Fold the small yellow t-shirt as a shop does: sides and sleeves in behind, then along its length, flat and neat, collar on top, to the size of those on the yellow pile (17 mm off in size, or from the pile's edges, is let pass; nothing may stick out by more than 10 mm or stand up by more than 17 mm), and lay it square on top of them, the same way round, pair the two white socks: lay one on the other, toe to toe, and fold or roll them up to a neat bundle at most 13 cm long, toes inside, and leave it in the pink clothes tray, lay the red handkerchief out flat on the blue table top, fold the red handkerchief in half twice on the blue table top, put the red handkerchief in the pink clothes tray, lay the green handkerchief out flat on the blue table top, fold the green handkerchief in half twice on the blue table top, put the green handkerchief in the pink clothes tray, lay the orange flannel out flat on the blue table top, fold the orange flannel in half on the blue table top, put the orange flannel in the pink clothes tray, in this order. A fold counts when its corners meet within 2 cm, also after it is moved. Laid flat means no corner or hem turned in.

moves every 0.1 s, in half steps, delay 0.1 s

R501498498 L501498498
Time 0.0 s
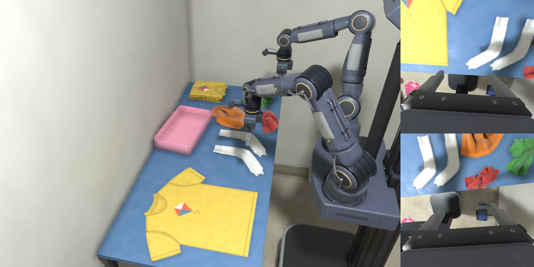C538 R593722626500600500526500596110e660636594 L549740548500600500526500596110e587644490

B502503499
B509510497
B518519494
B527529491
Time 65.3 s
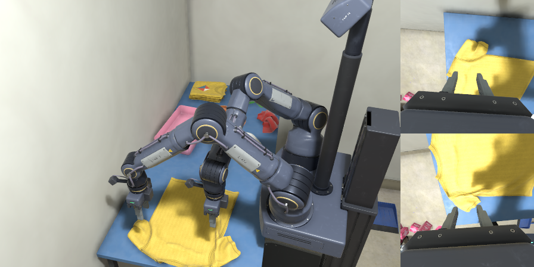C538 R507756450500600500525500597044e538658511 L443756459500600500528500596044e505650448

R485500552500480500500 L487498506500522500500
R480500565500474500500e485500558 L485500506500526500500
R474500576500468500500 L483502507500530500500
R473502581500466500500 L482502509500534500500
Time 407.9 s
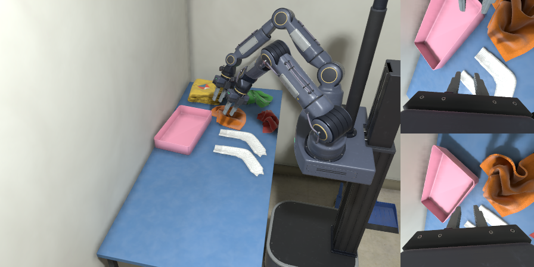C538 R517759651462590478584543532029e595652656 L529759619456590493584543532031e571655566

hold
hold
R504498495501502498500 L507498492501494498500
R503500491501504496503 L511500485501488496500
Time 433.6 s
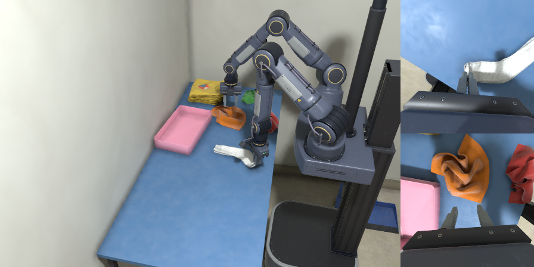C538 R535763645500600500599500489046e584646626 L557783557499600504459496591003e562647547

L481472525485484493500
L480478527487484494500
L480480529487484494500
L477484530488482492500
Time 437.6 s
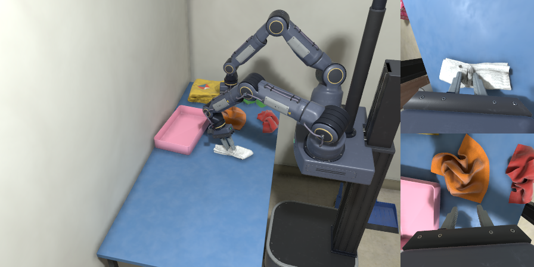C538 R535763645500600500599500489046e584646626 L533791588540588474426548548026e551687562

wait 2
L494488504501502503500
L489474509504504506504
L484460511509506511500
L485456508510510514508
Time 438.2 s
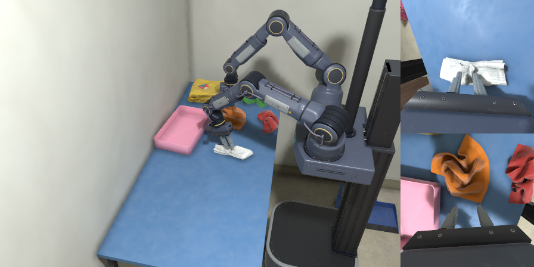C538 R535763645500600500599500489046e584646626 L530787589536590476426543551026e552682561

R499498496 L491454497511516512500
R498498493 L498460482511522510513
R496500488500502500500 L501460466511526510500
R495500484 L503464453511526510504
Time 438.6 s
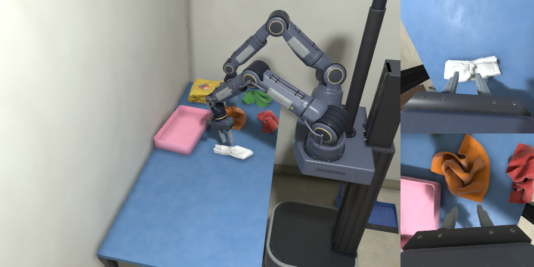C538 R534764644500600500599500488046e583646625 L529777585523595479433531567043e554668557

R492500480500502500500 L505468441511526510500
R489500477500502500503 L505470434511526510505
R486502474500502500500 L506472432511526510500
R486502472500502500500 L507476435509526510504
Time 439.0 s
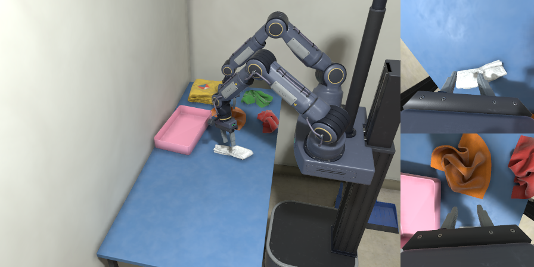C538 R531764640500600500599500487046e582647622 L530772573514598484443521580048e557654547

R487504470500504500500 L508480437509526510500e506456445
R486504466500504500500 L508482444510526508504
R481506456501504498500 L510484446509526503500
R478510446499506497500 L510484444508526503505
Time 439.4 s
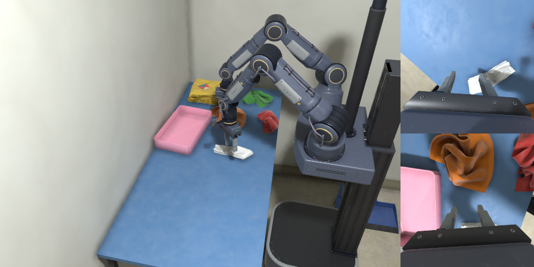C538 R528765632501600500599499485049e579649617 L531768561506599489459512590056e558645535

R474512439499506497500 L510486446508524503500
R472514433499506497500 L510486446508524503504
R472518427499506497500 L510488446508526503500
R472520427501506498500 L508490450508526503505
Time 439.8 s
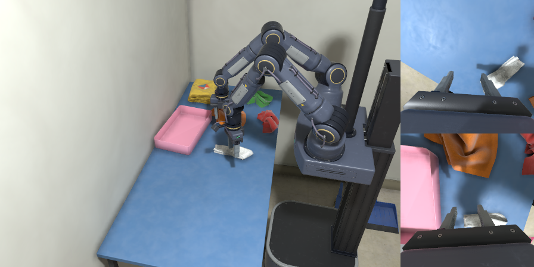C538 R521769618503600499598497480049e575654609 L533765550502600494477506597065e560639523

R474522432501506498500 L509492454508524503500
R473526436499506497500 L508494456508524503504
R477530444497506497500 L505496460506524502500
R481536449499504497500 L504498463502522501504
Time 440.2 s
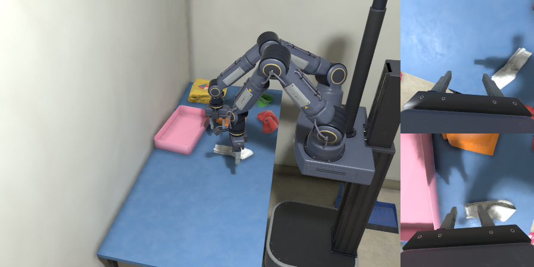C538 R516774605506600499597494476049e570663601 L534764540500600500494500600074e561637513

R484540454499504497500 L505498468500520500500
R486540461499504497500 L503498472500518500500
R491534472499504497500 L503498478500514500500
R494526481499502497500 L503498486500510500500
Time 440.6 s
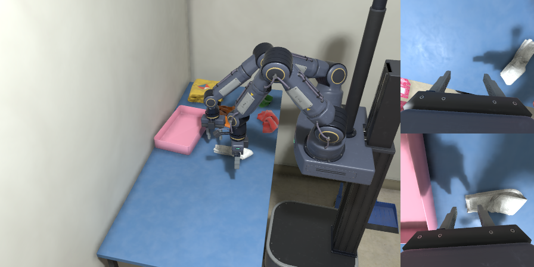C538 R512783596508600498596492473049e567672596 L534764534500600500508500600078e562637507

R499512491 L502498494
L503498499500502500500
hold
hold
hold
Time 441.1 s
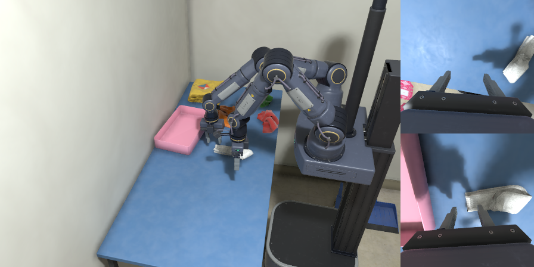C538 R512785595509600498596491473049e566674596 L534764533500600500510500599078e562637506

hold
L501500503
R503498503
L501498503
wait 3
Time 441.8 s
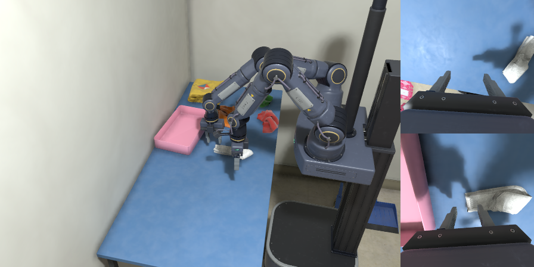C538 R512785595509600498596491473049e566674596 L534764533500600500510500599078e562637507

R502508501
R504518501
R504522501
R502520501
R502520501
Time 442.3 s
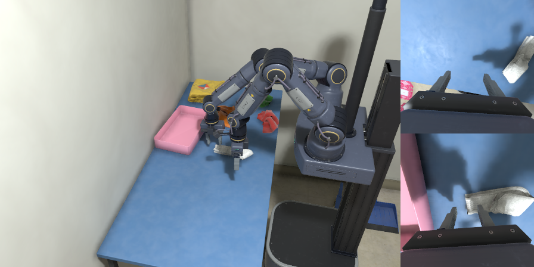C538 R512788595509600498596491473049e565677596 L534764533500600500510500599078e562637507

R503518499
R503510499
R502502501
hold
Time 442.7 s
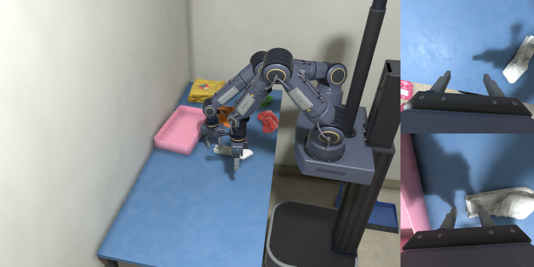C538 R512792595509600498596491473049e565679596 L534764533500600500510500599078e562637507

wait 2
R502500501
R502504501
R504504501
R504504501
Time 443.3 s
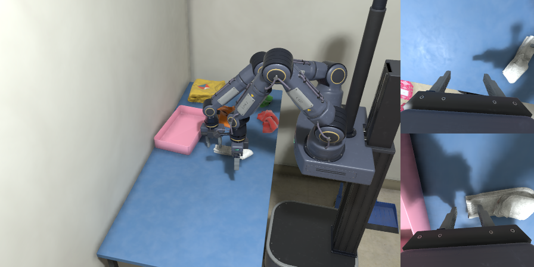C538 R512792595509600498596491473049e565680596 L534764533500600500510500599078e562637507

R502504501
R502504501
R502504501
R504504501
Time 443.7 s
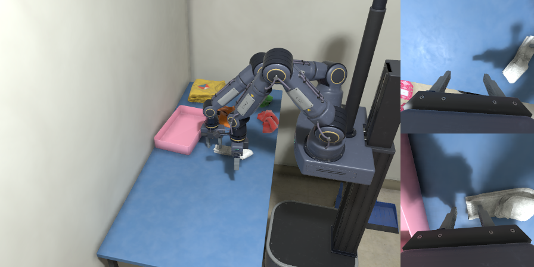C538 R512794595509600498596491473049e564681596 L534764533500600500510500599078e562637507

R502504501
R502504501
R503504499
R502504501
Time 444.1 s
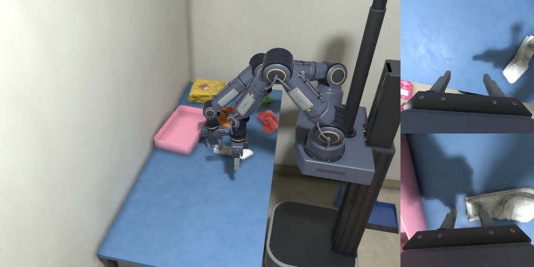C538 R512795595509600498596491473049e564682596 L534764533500600500510500599078e562637507

R502502501
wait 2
R504500499500500500496
hold
R506500500500500500493
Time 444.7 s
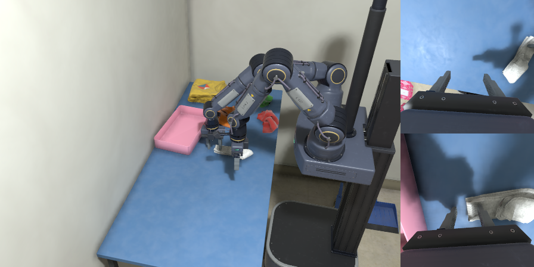C538 R513795595509600498596491473049e564682596 L534764533500600500510500599078e562637507

R506500500
R506500500499500497496
R506502500
R506502500499500497497
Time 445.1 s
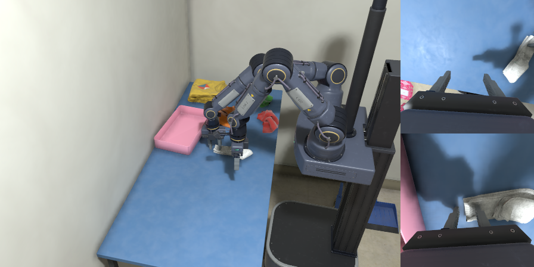C538 R513795595510599497596490473038e564682596 L534764533500600500510500599078e562637507

hold
R507504498501500498496
R509504499
R509502499499500497497
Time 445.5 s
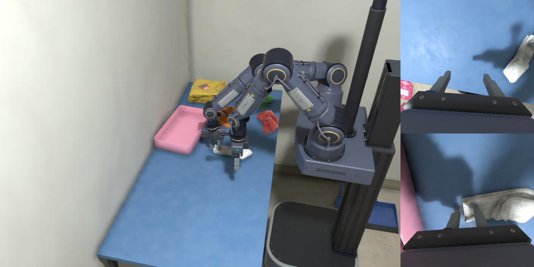C538 R514796595510599498596489473031e564682596 L534764533500600500510500599078e562637507

R511502499
R509504499499500497496
R509504499
R509502499499500497497
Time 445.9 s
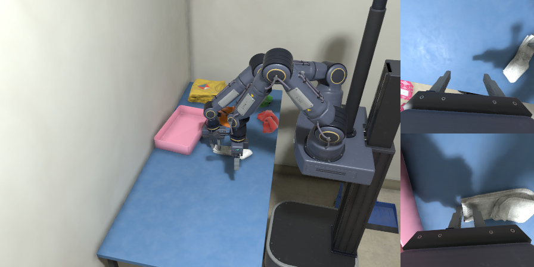C538 R514796595511599497595488473025e564682596 L534764533500600500510500599078e562637507

R511502498
R509502499499500497496
hold
R506504500501500498497
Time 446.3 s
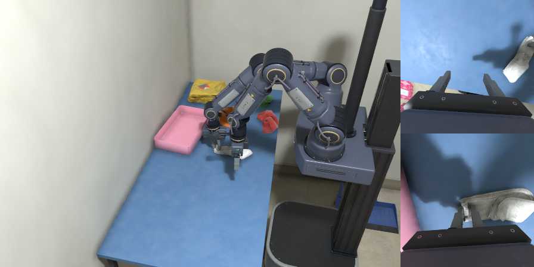C538 R516796594513599496595487473018e564682596 L534764533500600500510500599078e562637507

R508504501
R508502501501500498493
R508502501499500497493
hold
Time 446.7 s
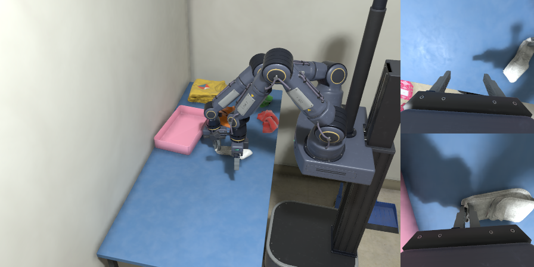C538 R517795594514599496595485473007e564682596 L534764533500600500510500599078e562637507

hold
hold
hold
R504496501
R504488499501500503500
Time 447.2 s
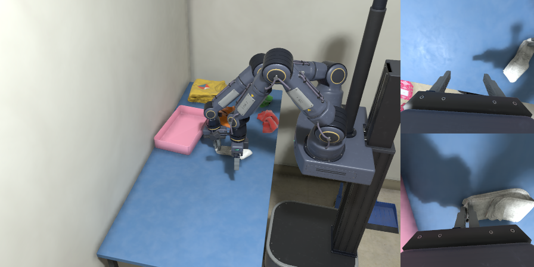C538 R517795594515599496595485473006e564682596 L534764533500600500510500599078e562637507

R507476498501500504495
R509466499503502505500
R511462498502502507500
R515462494503504509500
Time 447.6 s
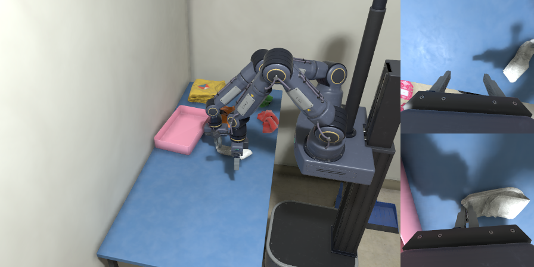C538 R518789593511599497595489472004e567674595 L534764533500600500510500599078e562637507

R520466492504504512500
R524468491504504514500
R527470490505506516500
R528472491505506516500
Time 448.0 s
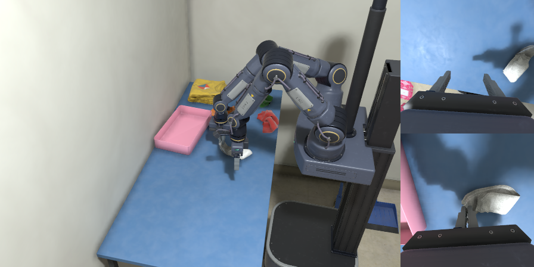C538 R522783591500600500595500468004e572663590 L534764533500600500510500599078e562637507

R531474489506506515500
R532478487506506515500
R532482486506508515500
R534486486506508515500
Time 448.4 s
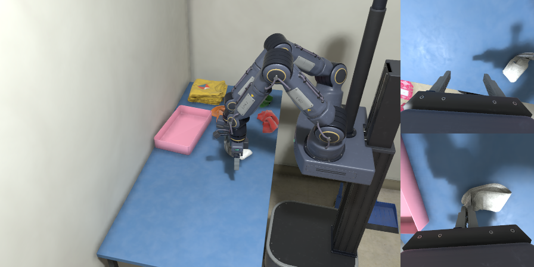C538 R529778589490599504592511464004e579654584 L534764533500600500510500599078e562637507

R536490487506508515500
R536492487508508515500
R537494485508508515500
R537500485508508515500
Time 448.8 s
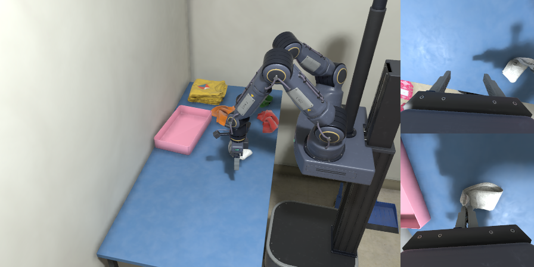C538 R536776585479597510588523459004e587651574 L534764533500600500510500599078e562637507

R536504487508508515500
R534510486507508517500
R532514487507508517500
R528518491509508516500
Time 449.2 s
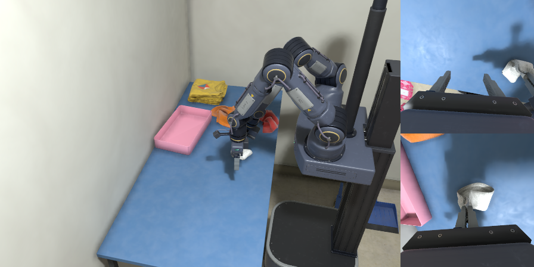C538 R543778582469593517582535456004e594653561 L534764533500600500510500599078e562637507

R526524492509506516500
R523528493508504515500
R518532496504504512500
R514530496504502508500
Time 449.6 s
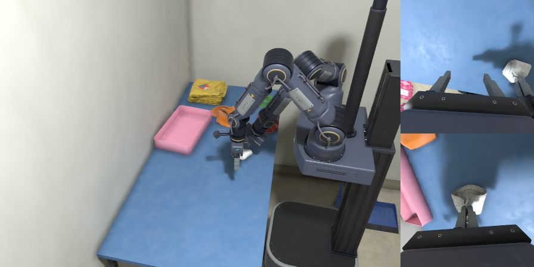C538 R548785581460588524576547455004e600662548 L534764533500600500510500599078e562637507

R509526497
R505518497501502503500
R502510501
hold
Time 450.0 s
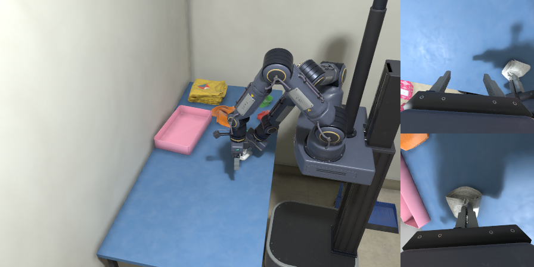C538 R548789580459588525575548455004e601667545 L534764533500600500510500599078e562637507

hold
hold
R504496499500500500510
R507494498500500500514
R509492497
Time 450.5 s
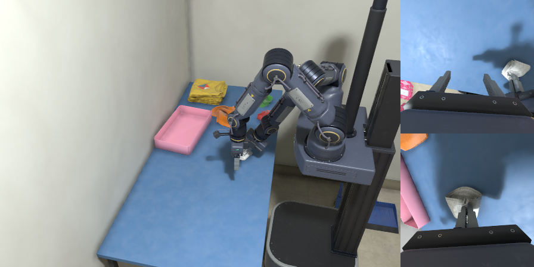C538 R549788580459588525575548455004e601667545 L534764533500600500510500599078e562637507

R509492497500500500520
R509492497
R509494499
hold
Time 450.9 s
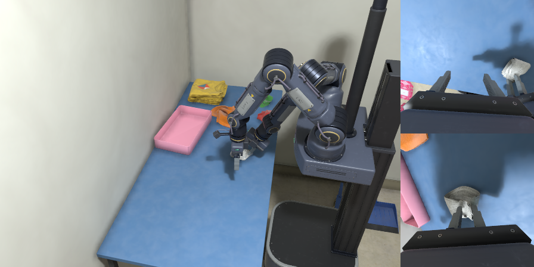C538 R550787579459588525575548455024e603665544 L534764533500600500510500599078e562637507

hold
hold
R508496496
R515492492499500502503
R520488490
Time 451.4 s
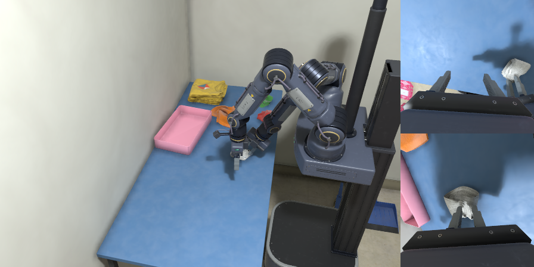C538 R551787578459588525575548455024e605665543 L534764533500600500510500599078e562637507

R523484489500500500507
R520480492499496496500
R513476494498492493508
R507476498496488488500
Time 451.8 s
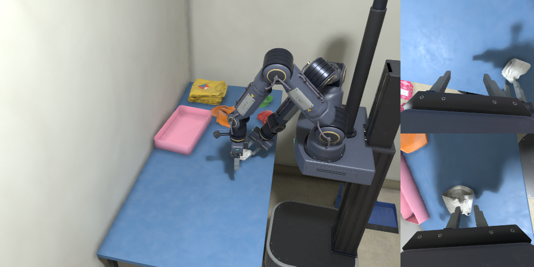C538 R555783576460588524577547456037e608660544 L534764533500600500510500599078e562637507

R504474499492484485506
R502472501491480484500
R499470502493480483505
R499468504493482483500
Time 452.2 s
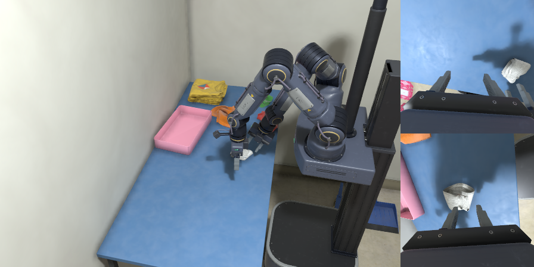C538 R555778576467593514586536464048e601649558 L534764533500600500510500599078e561637507

R496468505494484485500
R496476507495488490500
R494482506496492492500
R497490503497496495500
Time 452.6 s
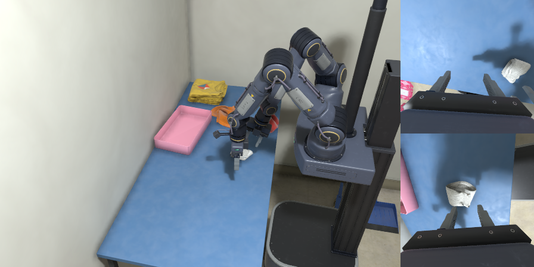C538 R554772577475597508593526473048e598642569 L534764533500600500510500599078e562637507

R499494502498498499503
hold
R504500501
hold
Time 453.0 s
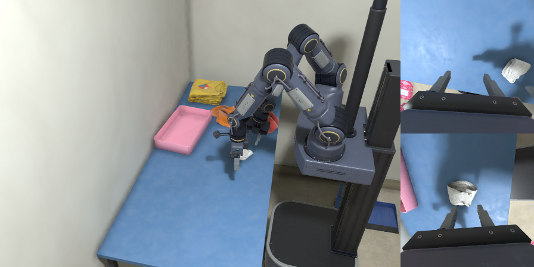C538 R554771577476597506593525474048e598642571 L534764533500600500510500599078e562637507

hold
hold
hold
R504494512501496498500 L504498501500500500503
R507490523501492496500 L503498503500502500505
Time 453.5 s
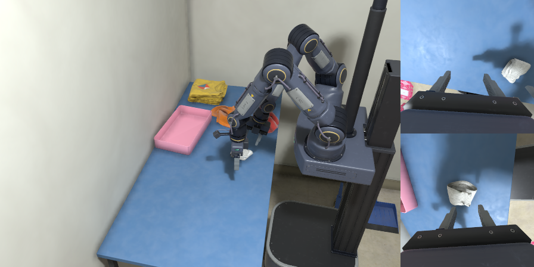C538 R554771578477597506594524475051e598641571 L534764533500600500510500599078e562637507

R508484539500486494500 L503498505
R511482550498482493500 L504500508498502499507
R513480561499478491500 L504500514498504499500
R514480564499478491500 L504498518500504500503
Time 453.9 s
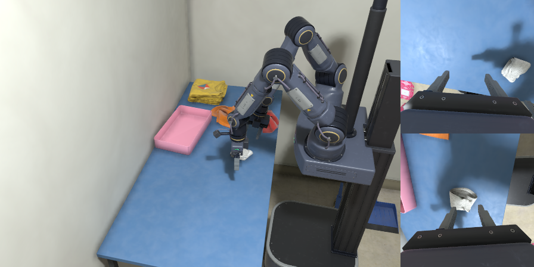C538 R556767588481598503597519487051e595636585 L534764535501600500512500599085e561637508

R516480565499478491500 L506498521
R516482565499476489500e499484590 L508498522500504500503
R516486566499476489500e500488589 L508498526
R514488566501476492500e503492579 L507498530500506500504
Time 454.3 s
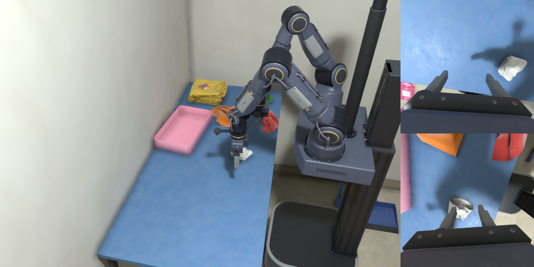C538 R559764601488599500599512504051e595633604 L535764540501600500515500599091e561637510

R514490570503474492500e507494574 L508500539500508500500
R515490575503474492500e510498571 L511504550500510500503
R514492577502472494500 L512506563499512502500
R516492577502472494500 L513508574501512503504
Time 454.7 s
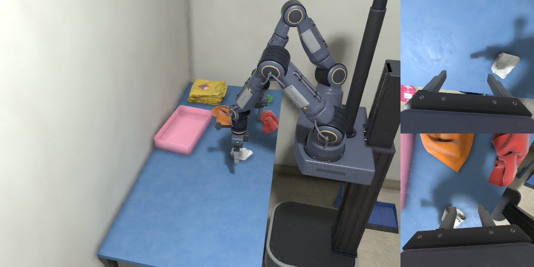C538 R562762617493600499597507524051e597632620 L537765550500600499522500598098e560639518

R516494573502472494500 L516510577502510501500
R514494566502472494500 L516514577500510500504
R512496557502472494500 L514516572500512500500
R512496544502476494500 L511518567500512500500
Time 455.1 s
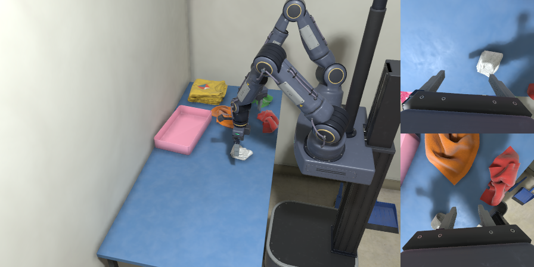C538 R565761632499600499589502545051e601632631 L540768568500600500531500595106e559643530

R510498533503482497500 L511524563500510500500
R508498526503486499500 L511534561500510500500e484538547
R508498522501490498500 L509546554502510501500e482546547
R505498516500492500500 L508552545502510501500
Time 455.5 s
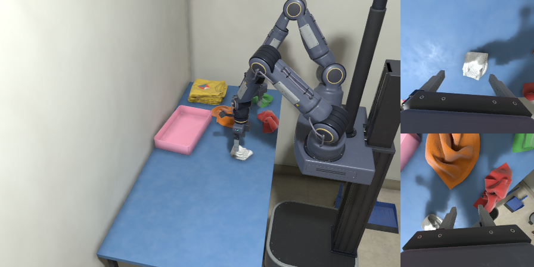C538 R566761638500600500585500553051e603633636 L542775579500600499537500593106e556650541

R504500508500494500500 L506556527
R504498501500496500500 L502558511502504501500
L502558501
L501558498
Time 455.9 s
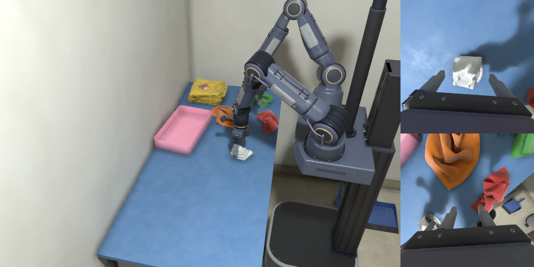C538 R567761639500600500583500556051e603633637 L542788583500600500540500591106e553660549

L501546498500500500500
L501534498
L501516498
hold
